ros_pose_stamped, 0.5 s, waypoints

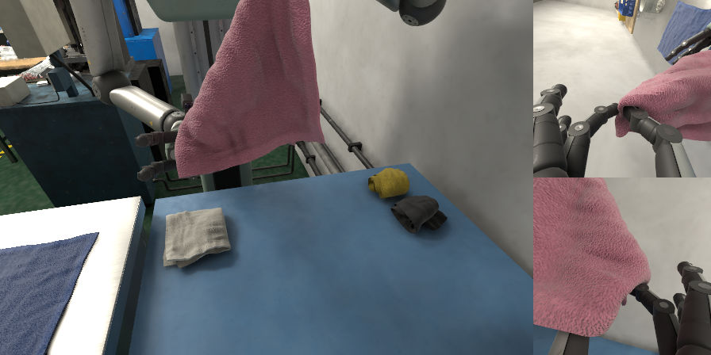R 558 -29 1156, 90 21 39, 14 -97 21, 0, tips 0 -10 146, 23 78 145, 0 8 148, -23 78 145. L 544 95 1384, 42 -88 -22, -9 20 -98, 1, tips 0 9 145, 23 -78 145, 0 -9 148, -23 -77 145. Base. Camera 904 4 1378, -77 14 -62, 19 98 -2
right_pose: {position: {x: 0.5583, y: -0.0293, z: 1.1559}, orientation: {x: -0.537, y: -0.127, z: -0.834, w: 0.001}}
right_gripper: {position: 0.0000}
right_thumb: {thumb_x: 0.0000, thumb_y: -0.0100, thumb_z: 0.1459}
right_index: {index_x: 0.0230, index_y: 0.0780, index_z: 0.1452}
right_middle: {middle_x: 0.0000, middle_y: 0.0075, middle_z: 0.1476}
right_ring: {ring_x: -0.0230, ring_y: 0.0777, ring_z: 0.1447}
left_pose: {position: {x: 0.5443, y: 0.0947, z: 1.3843}, orientation: {x: -0.170, y: 0.763, z: -0.609, w: 0.136}}
left_gripper: {position: 0.0007}
left_thumb: {thumb_x: 0.0000, thumb_y: 0.0091, thumb_z: 0.1451}
left_index: {index_x: 0.0230, index_y: -0.0778, index_z: 0.1450}
left_middle: {middle_x: 0.0000, middle_y: -0.0093, middle_z: 0.1482}
left_ring: {ring_x: -0.0230, ring_y: -0.0774, ring_z: 0.1451}
base: {forward: 0.0000, left: 0.0000, turn_left: 0.000}

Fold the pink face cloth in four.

right_pose: {position: {x: 0.5558, y: -0.0460, z: 1.1897}, orientation: {x: -0.577, y: -0.215, z: -0.783, w: -0.089}}
right_thumb: {thumb_x: 0.0000, thumb_y: 0.0172, thumb_z: 0.1303}
right_index: {index_x: 0.0230, index_y: 0.0783, index_z: 0.1447}
right_middle: {middle_x: 0.0000, middle_y: -0.0310, middle_z: 0.1221}
right_ring: {ring_x: -0.0230, ring_y: 0.0774, ring_z: 0.1448}
left_pose: {position: {x: 0.5452, y: 0.1231, z: 1.3365}, orientation: {x: -0.219, y: 0.751, z: -0.598, w: 0.174}}
left_gripper: {position: 0.0000}
left_thumb: {thumb_x: 0.0000, thumb_y: -0.0160, thumb_z: 0.1311}
left_index: {index_x: 0.0230, index_y: -0.0787, index_z: 0.1448}
left_middle: {middle_x: 0.0000, middle_y: 0.0304, middle_z: 0.1223}
left_ring: {ring_x: -0.0230, ring_y: -0.0783, ring_z: 0.1449}
